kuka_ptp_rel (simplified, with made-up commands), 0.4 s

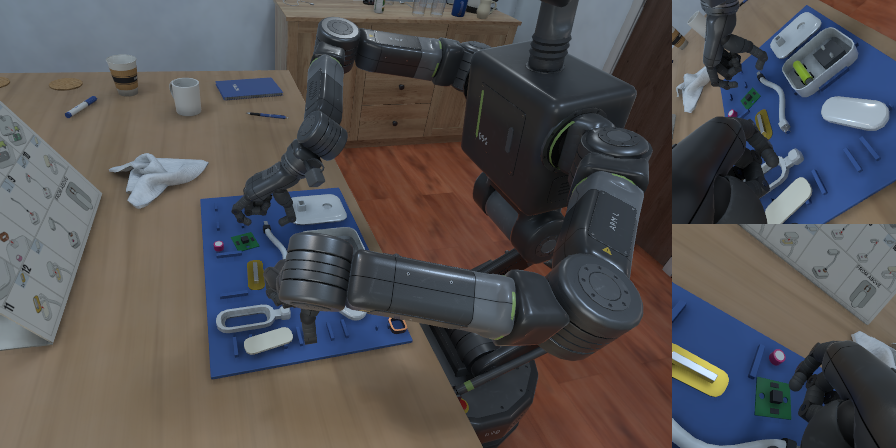R joints 106 14 -106 90 -122 75 -86, 586 -3 61, 1 0 -100, 99 -16 1, 34, tips 16 13 110, 15 81 111, 6 44 74, -10 40 66, -22 39 59. L joints 90 48 -71 67 115 -87 -72, 568 281 109, 0 0 -100, 2 100 0, 35, tips 15 -12 110, 15 -81 112, 6 -44 74, -10 -40 66, -22 -39 59. Torso joints 178. Base. Camera 679 696 626, -26 -74 -62, -96 27 8

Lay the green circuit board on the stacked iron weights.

R: PTP_REL {A1 -2.31, A2 3.12, A3 -0.69, A4 -6.35, A5 2.81, A6 -15.10, A7 -22.55}
R: GRIP(34.4)
L: PTP_REL {A1 -0.02, A2 0.03, A3 0.01, A4 -0.01, A5 0.02, A6 -0.01, A7 -0.05}
L: GRIP(35.1)
